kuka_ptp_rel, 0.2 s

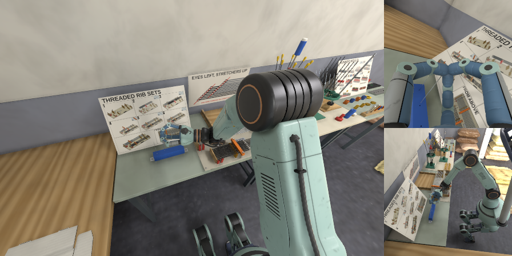R joints 5 23 118 104 84 -66, 495 200 159, 34 94 -1, 94 -34 1, 0, tips 0 -7 133, 7 4 134, -6 3 134. Torso joints 66. Base. Head -18 45. Camera 86 185 586, 67 -22 -71, -31 -95 0

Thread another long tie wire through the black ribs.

PTP_REL {A1 4.07, A2 -3.37, A3 2.01, A4 -10.69, A5 1.16, A6 -6.76}
